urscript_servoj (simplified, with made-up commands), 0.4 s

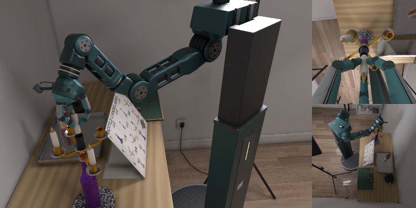R joints -78 69 77 18 -108 165, 166 566 422, 0 0 -100, 26 -97 0, 13, tips 0 -15 152, 13 7 152, -14 8 152. Torso joints 649. Base. Camera -511 856 901, 61 -59 -52, -70 -71 -2
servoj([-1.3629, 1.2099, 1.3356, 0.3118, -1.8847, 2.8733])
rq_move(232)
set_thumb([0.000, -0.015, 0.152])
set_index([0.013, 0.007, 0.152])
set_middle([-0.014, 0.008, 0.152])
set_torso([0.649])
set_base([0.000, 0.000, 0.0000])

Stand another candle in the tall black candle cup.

servoj([-1.3695, 1.1640, 1.3544, 0.3003, -1.8633, 2.8598])
rq_move(254)
set_thumb([0.000, -0.004, 0.146])
set_index([-0.002, -0.001, 0.144])
set_middle([0.002, -0.001, 0.144])
